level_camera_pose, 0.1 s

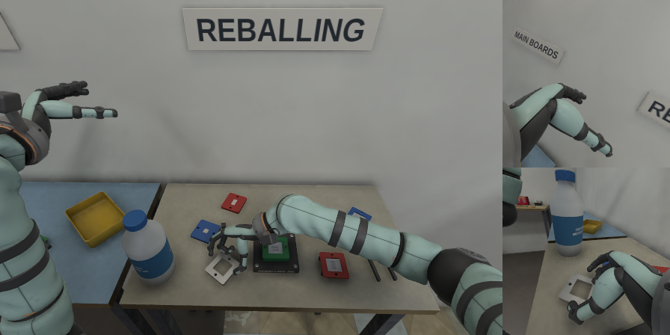R -66 525 292, -40 75 -53, -80 0 60, 42, tips 13 2 99, 13 76 100, 5 36 62. L -260 178 388, 62 19 76, 74 17 -65, 81, tips 13 10 103, 18 -89 104, 3 -89 105. Base. Camera 550, 0 64 77, 100 0 0
R483631323460575447420500560042t500500500i500500500m500500500 L435544347562519576574517435081t500500500i500500500m500500500 B500500500

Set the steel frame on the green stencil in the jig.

R483634323460575448420500560042
